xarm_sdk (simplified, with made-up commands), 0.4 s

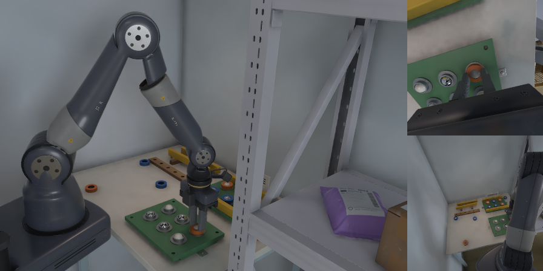R 315 -272 848, 0 0 -100, -31 -95 0, 27. Base. Camera -501 -753 1481, 81 47 -36, 52 -85 5
arm.set_servo_cartesian([314.8, -272.3, 848.0, 179.9, -0.3, -17.9])
arm.set_gripper_position(205)
base.move(0.0, 0.0, 0.0)

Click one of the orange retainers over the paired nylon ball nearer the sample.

arm.set_servo_cartesian([314.3, -272.5, 846.7, 179.9, 0.0, -17.9])
base.move(-0.1, 0.0, 0.0)
